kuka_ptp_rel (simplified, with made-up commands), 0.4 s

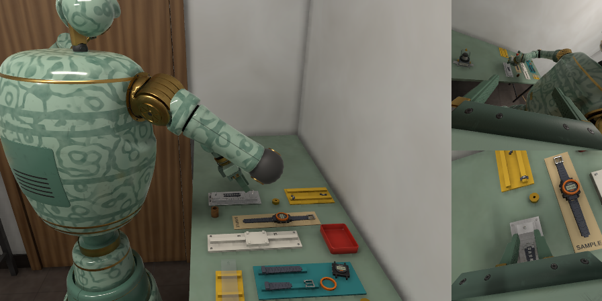R joints 28 57 -57 126 67 -129 -15, 360 -349 857, 25 -46 -85, -88 -48 0, 30. L joints 36 64 -7 118 -68 94 -55, 350 212 1220, -12 -95 -30, -92 -1 39, 110. Torso joints 361. Base. Camera -622 -736 1499, 82 38 -43, 43 -90 0

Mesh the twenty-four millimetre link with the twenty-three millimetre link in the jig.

R: PTP_REL {A1 0.93, A2 9.29, A3 4.51, A4 -10.19, A5 -3.98, A6 21.66, A7 -19.46}
L: PTP_REL {A1 -0.08, A2 0.04, A3 0.07, A4 -0.02, A5 0.04, A6 0.03, A7 -0.08}
